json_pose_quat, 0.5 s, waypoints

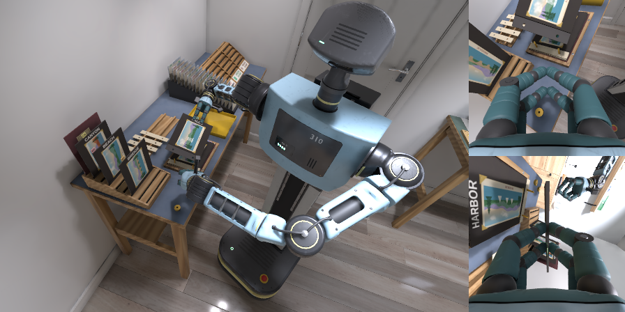R 57 -503 952, 87 46 -21, 3 36 93, 0, tips 19 -5 130, 19 8 131, -19 7 131, -19 -6 130. L 292 -293 939, -36 -66 -66, -75 63 -23, 0, tips 19 6 130, 19 -7 130, -19 -6 130, -19 7 131. Base. Camera 638 140 1667, -56 -39 -73, -66 74 11
{"right": {"position": [0.057, -0.503, 0.952], "rotation": [0.404, 0.294, 0.720, 0.481], "gripper": 0.000, "thumb": [0.019, -0.005, 0.130], "index": [0.019, 0.008, 0.131], "middle": [-0.019, 0.007, 0.131], "ring": [-0.019, -0.006, 0.130]}, "left": {"position": [0.292, -0.293, 0.939], "rotation": [0.318, 0.342, -0.843, 0.265], "gripper": 0.000, "thumb": [0.019, 0.006, 0.130], "index": [0.019, -0.007, 0.130], "middle": [-0.019, -0.006, 0.130], "ring": [-0.019, 0.007, 0.131]}, "base": [0.000, 0.000, 0.000]}

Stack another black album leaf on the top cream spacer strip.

{"right": {"position": [0.047, -0.496, 0.906], "rotation": [0.367, 0.407, 0.625, 0.556], "thumb": [0.019, 0.022, 0.111], "index": [0.019, -0.033, 0.096], "middle": [-0.019, -0.032, 0.097], "ring": [-0.019, 0.032, 0.097]}, "left": {"position": [0.292, -0.294, 0.939], "thumb": [0.019, 0.004, 0.130], "index": [0.019, -0.004, 0.129], "middle": [-0.019, -0.002, 0.129], "ring": [-0.019, 0.003, 0.129]}}
